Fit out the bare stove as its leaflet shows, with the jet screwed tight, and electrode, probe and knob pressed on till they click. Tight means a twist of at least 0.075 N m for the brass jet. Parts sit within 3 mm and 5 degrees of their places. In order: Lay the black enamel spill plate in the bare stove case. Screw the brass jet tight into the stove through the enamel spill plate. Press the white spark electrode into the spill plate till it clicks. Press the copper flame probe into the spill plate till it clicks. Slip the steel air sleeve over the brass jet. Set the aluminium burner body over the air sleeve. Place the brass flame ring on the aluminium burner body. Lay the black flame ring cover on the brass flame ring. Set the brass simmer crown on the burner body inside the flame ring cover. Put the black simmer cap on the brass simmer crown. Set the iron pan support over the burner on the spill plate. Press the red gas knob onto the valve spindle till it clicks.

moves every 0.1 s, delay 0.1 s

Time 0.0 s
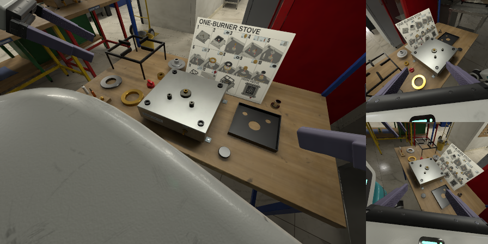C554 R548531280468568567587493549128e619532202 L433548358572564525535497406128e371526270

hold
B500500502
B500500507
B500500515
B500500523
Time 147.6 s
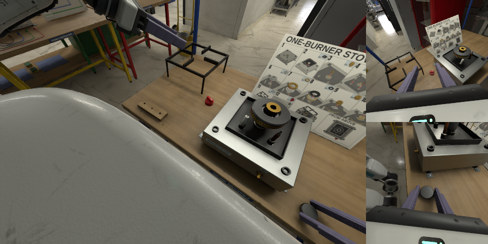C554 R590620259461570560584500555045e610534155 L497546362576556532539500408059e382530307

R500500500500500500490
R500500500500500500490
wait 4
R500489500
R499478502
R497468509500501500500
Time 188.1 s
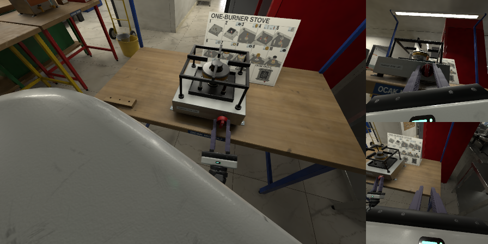C554 R625546257516556581598500480026e594534134 L538608334512452587592473473039e464606283

L501500506
L501500505
L501500504
L500500503
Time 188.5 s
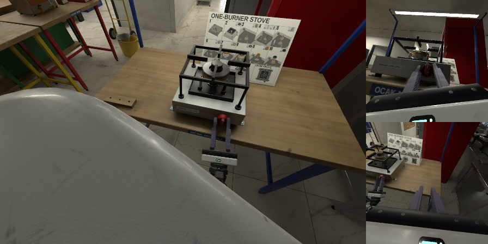C554 R625546257516556581598500480026e594534134 L539608336512452587592473473039e464606284

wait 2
L501500504
L501500507
L502500509
L502500511
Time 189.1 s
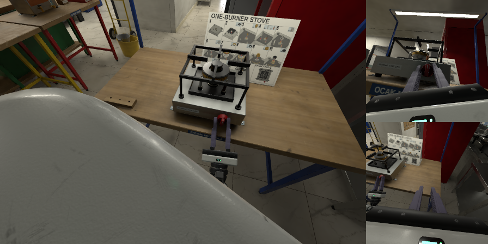C554 R625546257516556581598500480026e594534134 L539608337511451587592473473039e465606284

L503500512
L502500512
L503500513
L502500512
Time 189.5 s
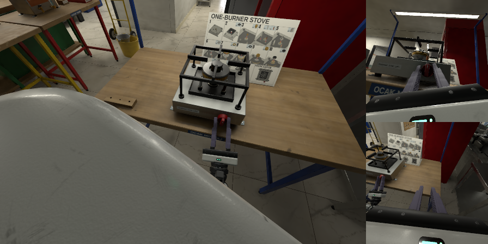C554 R625546257516556581598500480026e594534134 L539608337511451586592473473039e466606284

L502500509
L501500506
L500500504
L499500501
L499500500
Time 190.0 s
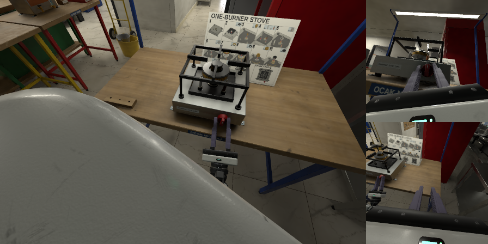C554 R625546257516556581598500480026e594534134 L539608337511451587592473473039e465606284

L499500499
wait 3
L499500500500500501513
hold
hold
L499500500
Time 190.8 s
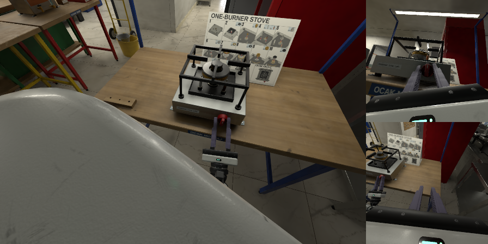C554 R625546257516556581598500480026e594534134 L539608337511452587592473473039e465606284

L500500500
hold
hold
hold
L498502490
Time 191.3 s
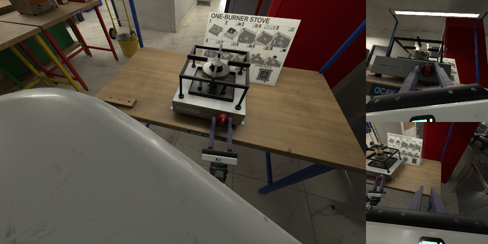C554 R625546257516556581598500480026e594534134 L539608337511452587593473473052e465606284

L495503478500500500540
L493497466500500500540e495502494
L492489461500500500540e493502496
L492479462501500500540e491502498
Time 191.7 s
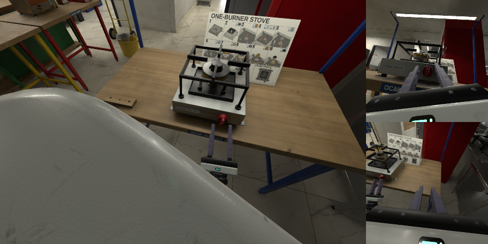C554 R625547257516556581598500480026e594534134 L537607326512452587593473473052e463607281

L492472467501499500540e493501503
L494475476501499499540e496500505
L496483484501500499540e500499505
L498491491e501499504
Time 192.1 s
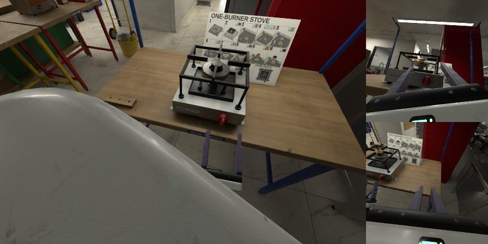C554 R625546257516556581598500480026e594534134 L533597313511452587592473473092e460607282

Le501499502
hold
L501500500500500500500
hold
